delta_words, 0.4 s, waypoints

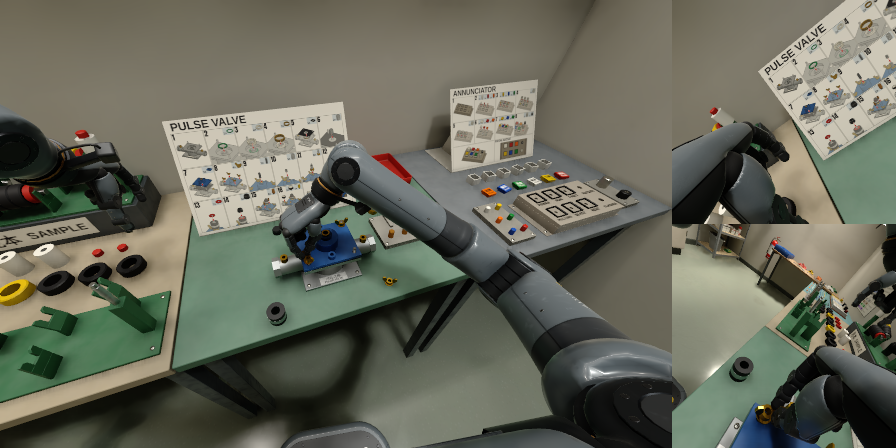R -73 420 335, -2 100 -7, -95 -4 -32, 0, tips 17 39 123, 24 52 125, 6 45 63, -14 43 56. L -389 300 340, 0 100 0, 39 0 -92, 46, tips 17 -4 124, 27 -89 125, 6 -44 75, -13 -40 66. Base. Head -8 45. Camera 535, 0 71 71, 100 0 0

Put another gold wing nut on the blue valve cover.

R up 6 near 1t505514495i499486494m500500500r500500500 L right 0 open 1t500500500i500500500m500500500r500500500 B500500500 E500500
